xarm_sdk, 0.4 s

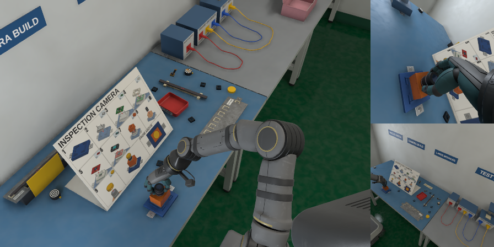R 440 -127 76, -1 0 -100, 79 61 -1, 25, tips 12 18 104, 18 55 105, 3 55 105. Base. Camera 51 354 1092, 34 -57 -75, -86 -51 0
arm.set_servo_cartesian([439.8, -127.1, 76.1, -179.7, -0.2, 127.5])
arm.set_gripper_position(258)
arm.move_thumb(12.0, 17.7, 104.3)
arm.move_index(17.8, 55.1, 104.9)
arm.move_middle(3.3, 54.6, 104.8)
base.move(0.0, 0.0, 0.0)

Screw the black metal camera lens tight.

arm.set_servo_cartesian([440.6, -129.4, 74.9, -180.0, 0.0, 66.7])
arm.set_gripper_position(97)
arm.move_thumb(14.9, 38.8, 98.3)
arm.move_index(16.6, 43.1, 100.9)
arm.move_middle(3.3, 48.1, 102.3)
base.move(0.0, 0.1, 0.0)
